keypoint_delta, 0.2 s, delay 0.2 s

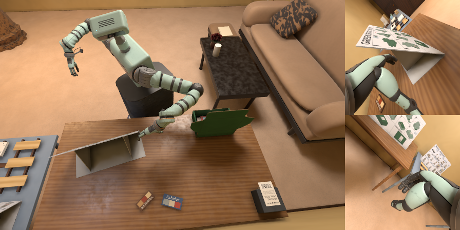R -714 856 927, 1 100 0, 2 0 -100, 30, tips 13 18 105, 18 60 105, 3 61 105. L -113 849 401, 0 100 -1, 95 0 32, 81, tips 12 29 91, 18 -108 91, 4 -109 92. Base. Camera 1769, 1 84 54, 100 -2 0

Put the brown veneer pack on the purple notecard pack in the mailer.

R500501498500500496499500505t500500499i500500500m500500500 L483477407498500508503501493t501490506i499508504m500505502 B500500500
